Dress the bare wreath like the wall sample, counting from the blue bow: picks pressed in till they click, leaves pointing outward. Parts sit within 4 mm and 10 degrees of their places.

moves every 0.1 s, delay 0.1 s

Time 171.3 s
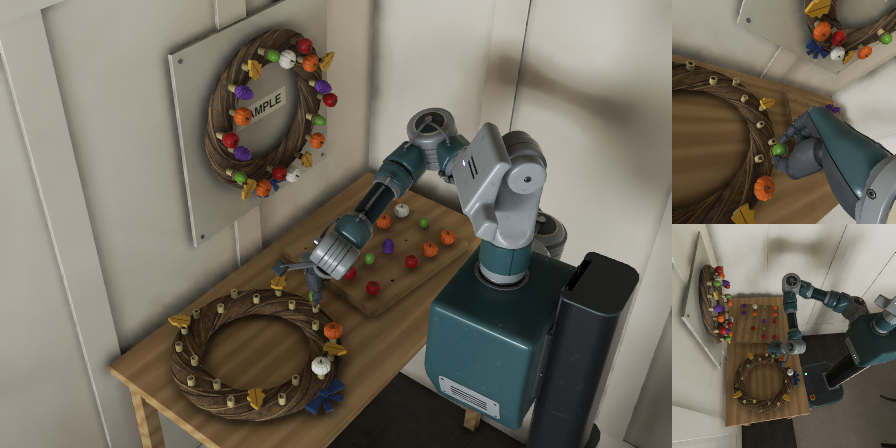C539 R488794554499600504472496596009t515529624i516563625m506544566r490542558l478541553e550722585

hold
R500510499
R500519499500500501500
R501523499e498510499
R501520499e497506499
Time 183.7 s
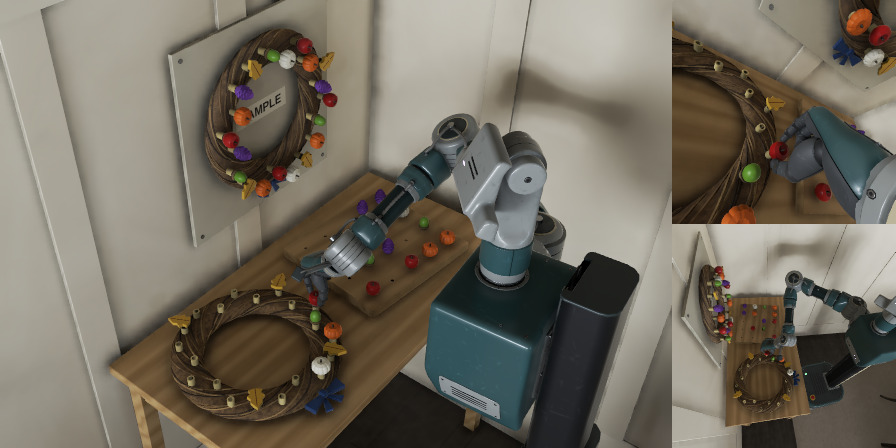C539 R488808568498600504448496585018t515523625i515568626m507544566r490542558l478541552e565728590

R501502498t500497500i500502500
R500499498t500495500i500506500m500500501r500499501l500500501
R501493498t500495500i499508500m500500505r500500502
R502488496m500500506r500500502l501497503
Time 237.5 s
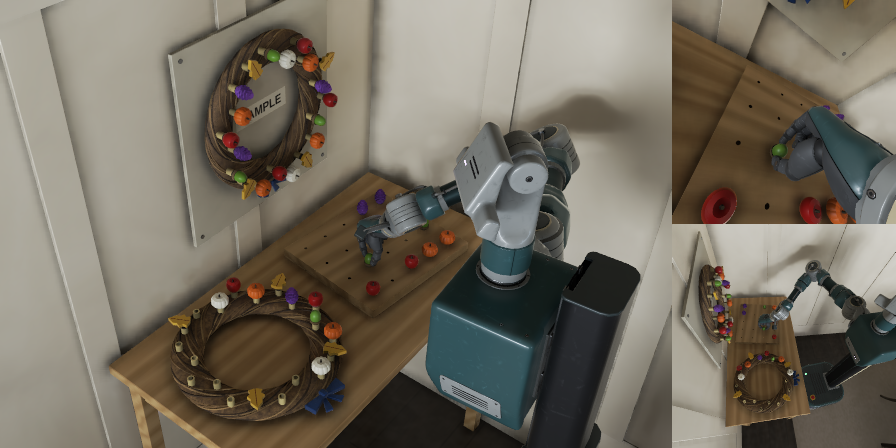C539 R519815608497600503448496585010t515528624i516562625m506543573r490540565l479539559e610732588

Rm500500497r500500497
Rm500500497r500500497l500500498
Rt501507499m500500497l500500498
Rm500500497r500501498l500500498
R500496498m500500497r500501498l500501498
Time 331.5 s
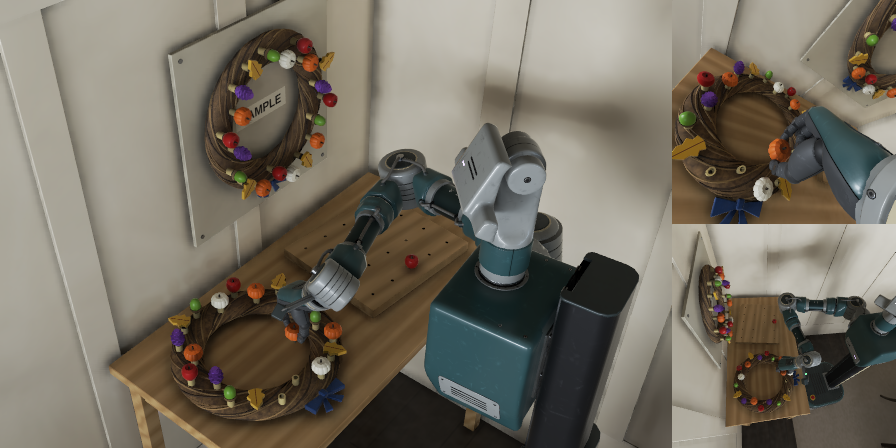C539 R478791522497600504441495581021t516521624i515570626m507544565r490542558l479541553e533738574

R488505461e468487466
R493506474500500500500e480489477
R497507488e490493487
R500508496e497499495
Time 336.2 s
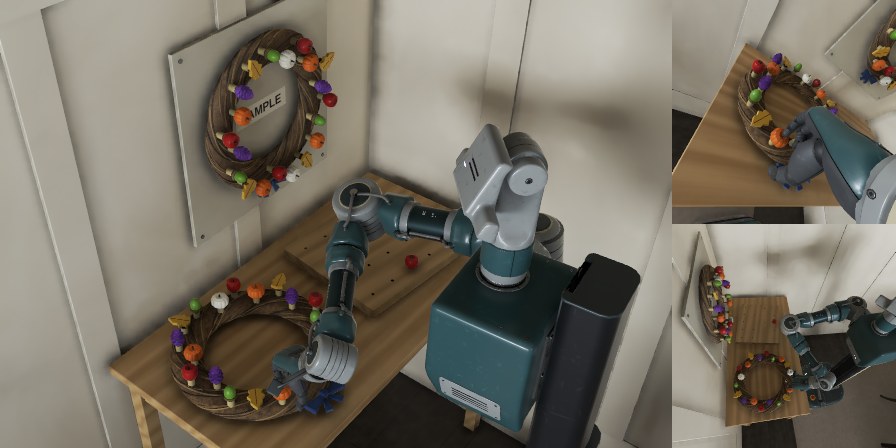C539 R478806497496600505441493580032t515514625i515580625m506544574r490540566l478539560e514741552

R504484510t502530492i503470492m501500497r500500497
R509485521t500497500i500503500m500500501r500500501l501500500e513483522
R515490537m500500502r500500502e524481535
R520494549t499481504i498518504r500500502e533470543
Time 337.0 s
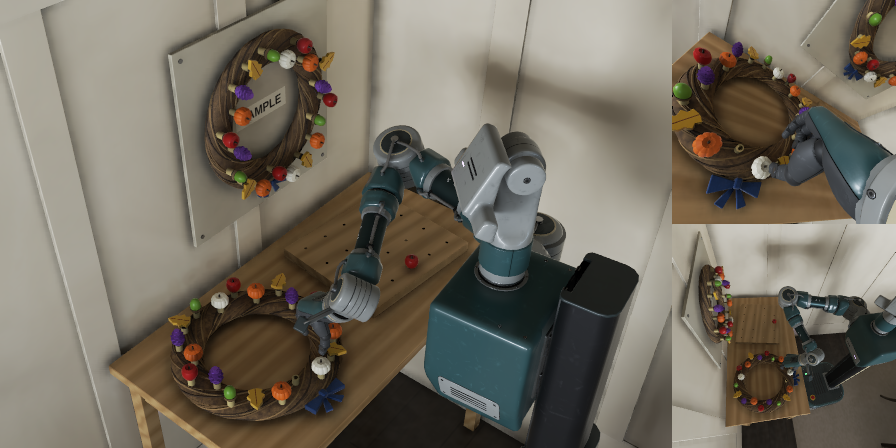C539 R490798528497600504441495580028t515517624i515577625m506543574r490540566l479539559e534726576

R528500557
R530500557500500500500
R532501555
R535500553
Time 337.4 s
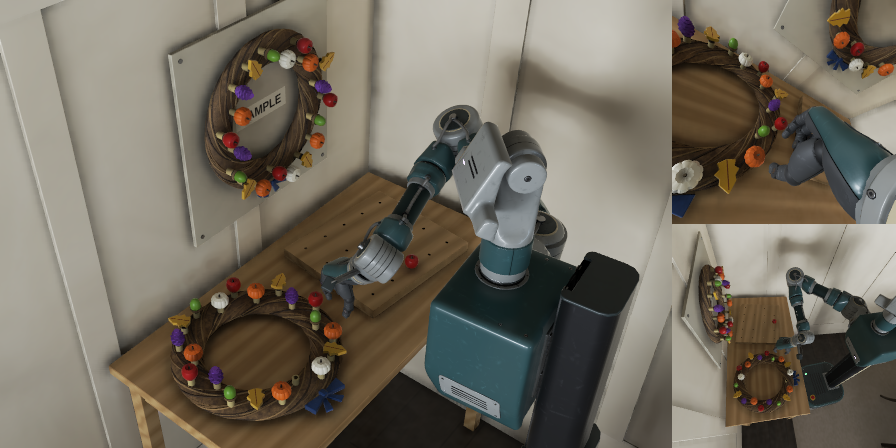C539 R502797553497600504441496580028t515517624i515577625m506543574r490540566l479539559e565723590

R537501552
R539502551500501501500
R540502549
R542502548500500500500
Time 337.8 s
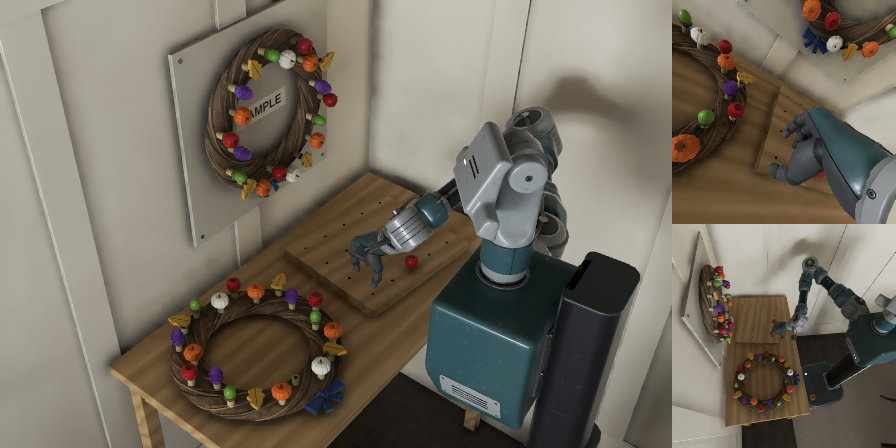C539 R518798576497600504441495581028t515517624i515577625m506543574r490540566l479539559e601724591

R544503547
R544504547
R540506543
R534508537
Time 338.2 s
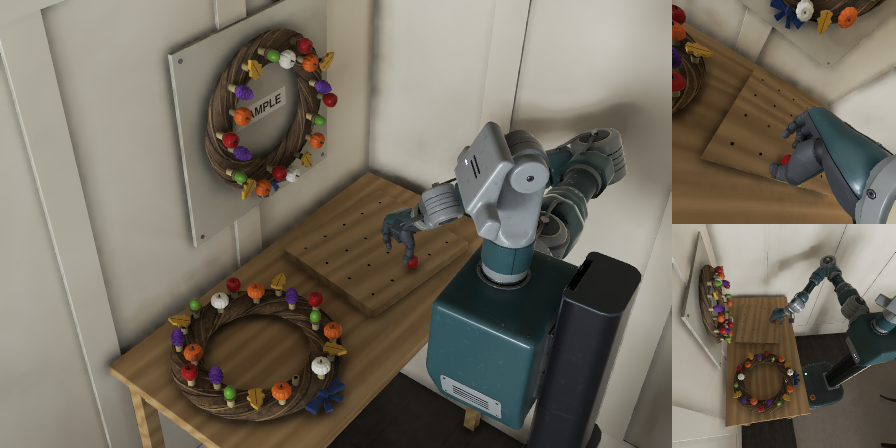C539 R537799596498600503441496580028t515517624i515577625m506543574r490540566l479539559e631728578

R523511525
R513513513
R505513505500500501500
R501511501
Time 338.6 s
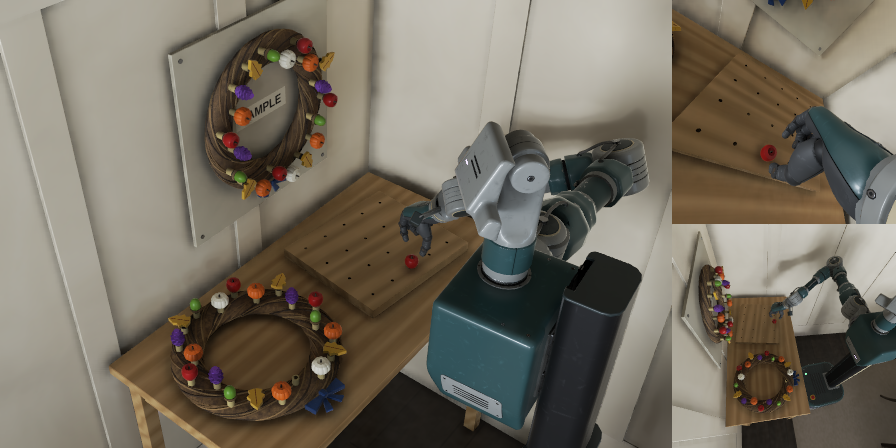C539 R546803606498600503441496580028t515517624i515577625m506543574r490540566l479539559e640729571

R500508499
hold
R500502498
hold
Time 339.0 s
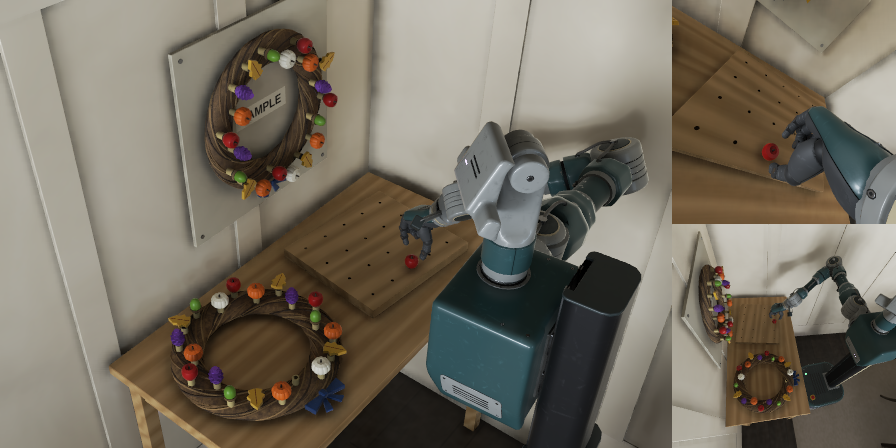C539 R546806606497600503441496580028t515517624i515577625m506543574r490540566l479539559e640729572

hold
hold
R499509500
R498517501
R497520502501501499500
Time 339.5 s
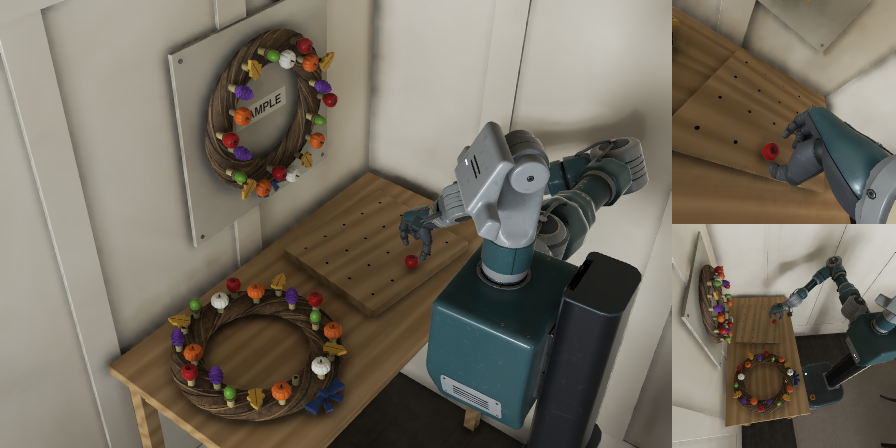C539 R546807606497600503441496580028t515517624i515577625m506543574r490540566l479539559e639729572

R498517501
R499513499
R500508499
R500504499
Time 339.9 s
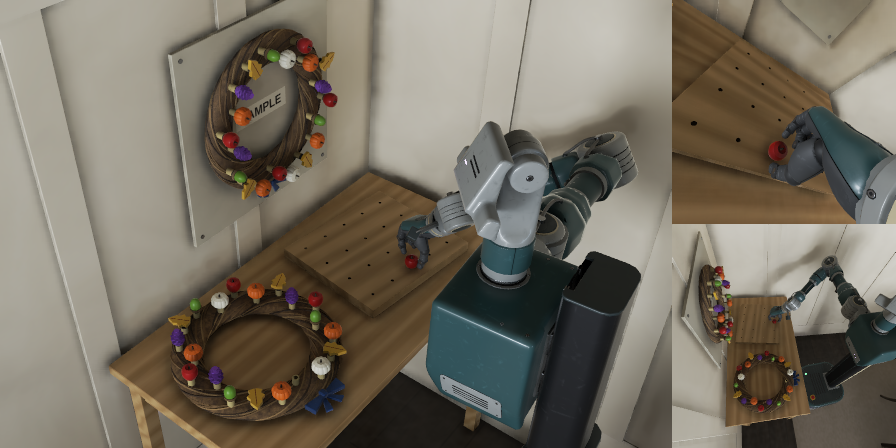C539 R545814607498600504441496581028t515517624i515577625m506543574r490540566l479539559e635729576

hold
hold
hold
Rt500506500i500494500
Ri500490500
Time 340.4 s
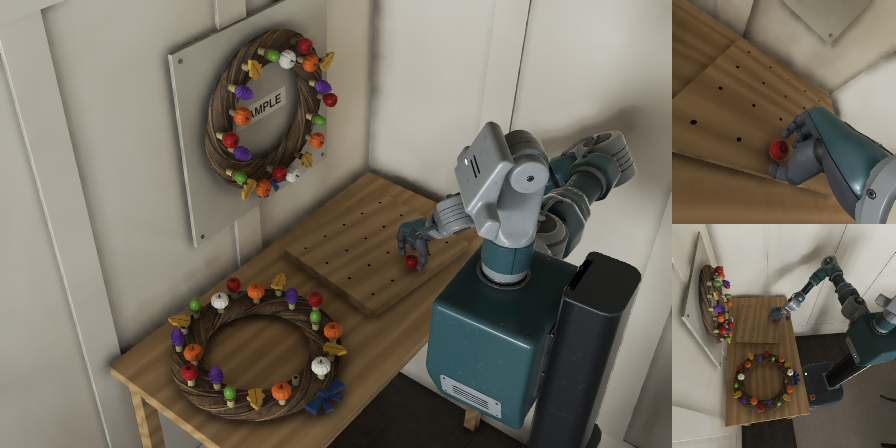C539 R545815607498600504441496581028t515517624i515577625m506543574r490540566l479539559e634729576

Rt500506500i500495500
Rt500505500i500495500
Rt500504500i500497500
Rt500501500i500498500
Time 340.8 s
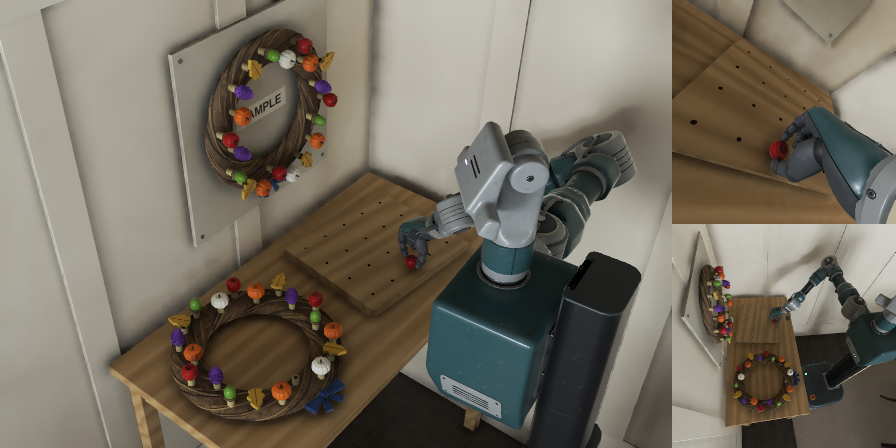C539 R545815607498600504441496581018t515524625i515569626m506543574r490540566l479539559e634729576

Rt500504499i501494499m500500499r500500499l500500499
Rt500506498i501493498m500500497r500500497l500500497
Rt501508498i501492498
Rm500500497r500500497
Rm500500497r500500497l501501498
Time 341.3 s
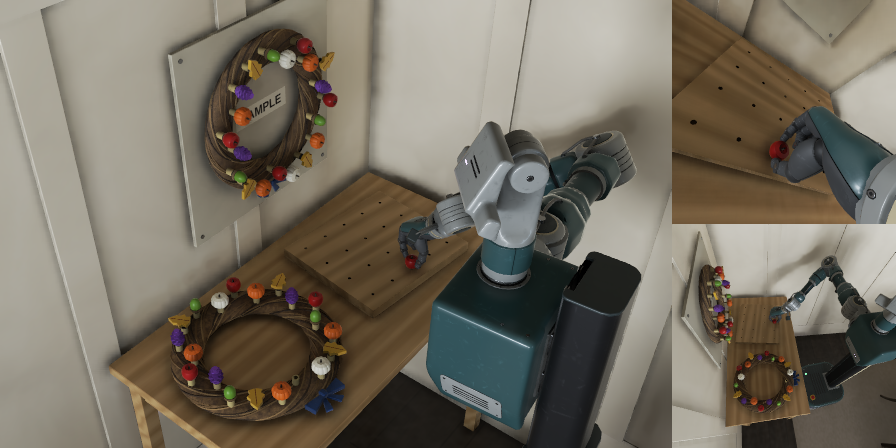C539 R545815607498600504441496581016t515524624i515567625m506544571r490540563l479539557e634729576

Rt500507499m500500497l501501498
Rm500500497r500500497l500501498
R500497498
R500490498m500501498r500501498l500501498
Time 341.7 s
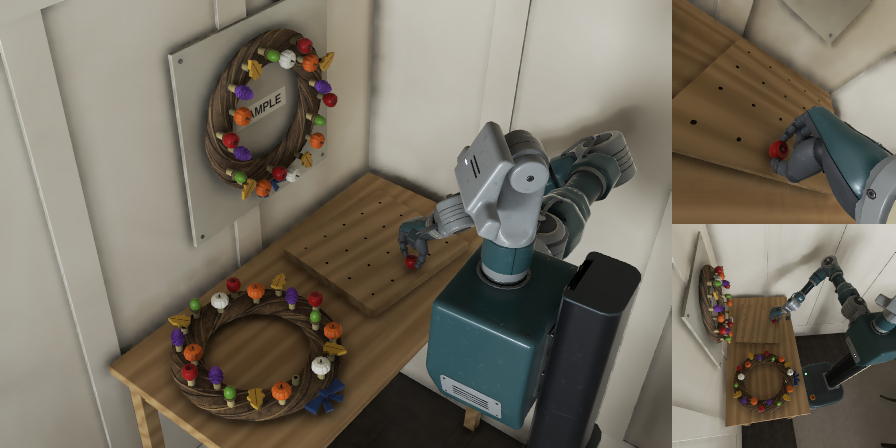C539 R545815607498600504441496581016t515524624i515567625m506544568r490540560l479540555e634729576

R500479498
R499468498
R493463493
R482465484500499500500
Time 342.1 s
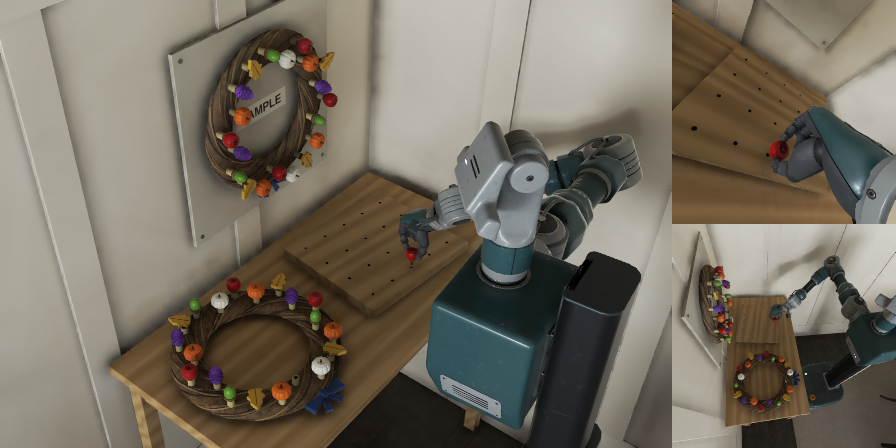C539 R545807607498600504441495581016t515524624i515567625m506545566r490541559l479541553e638729573

R470472473
R461480464
R456488460
R454493458
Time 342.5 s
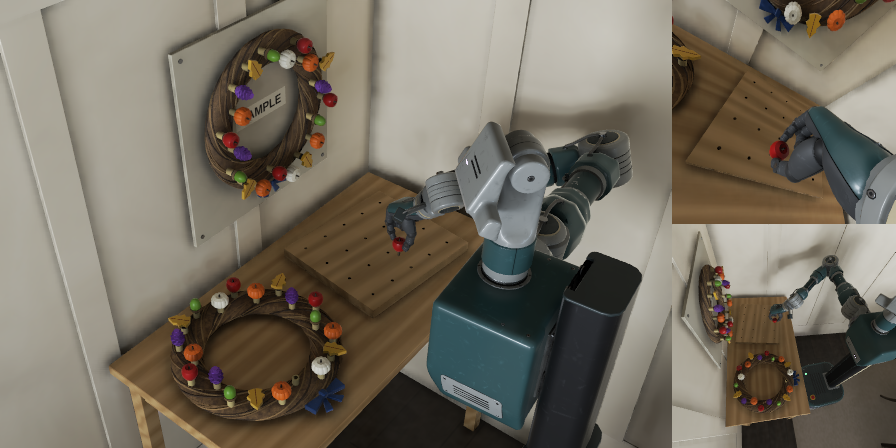C539 R534794597497600504441495580016t515524624i515567625m506545566r490541558l479541553e631728578

R455495457
R457496455500500499500
R459497453
R461498451
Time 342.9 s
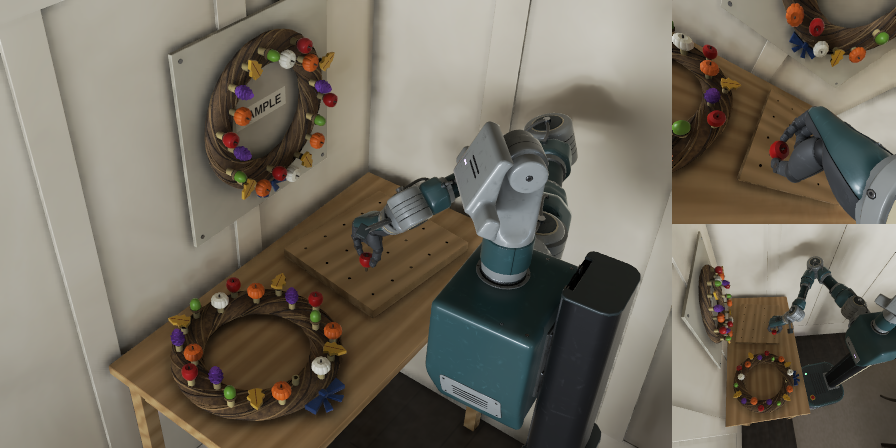C539 R514791579498600504441495581016t515524624i515567625m506545566r490541558l479541553e605726590

R464499449
R466499448
R469499446t501507499i500494499m500500499r499501499
R471499444
